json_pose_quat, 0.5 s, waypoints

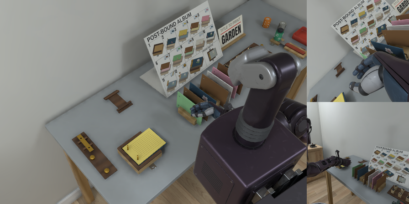R 390 -157 960, 49 82 -31, 80 -56 -23, 15, tips 12 26 104, 18 53 106, 3 53 105, -10 53 102, -24 54 92. Base. Camera -155 359 1895, 55 -34 -77, -53 -85 0
{"arm": {"position": [0.390, -0.157, 0.960], "rotation": [0.351, -0.745, -0.313, -0.473], "gripper": 0.015, "thumb": [0.012, 0.026, 0.104], "index": [0.018, 0.053, 0.106], "middle": [0.003, 0.053, 0.105], "ring": [-0.010, 0.053, 0.102], "little": [-0.024, 0.054, 0.092]}, "base": [0.000, 0.000, 0.000]}

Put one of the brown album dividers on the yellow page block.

{"arm": {"position": [0.359, -0.234, 0.937], "rotation": [0.187, -0.810, -0.174, -0.528], "thumb": [0.013, 0.026, 0.104], "little": [-0.023, 0.055, 0.092]}}
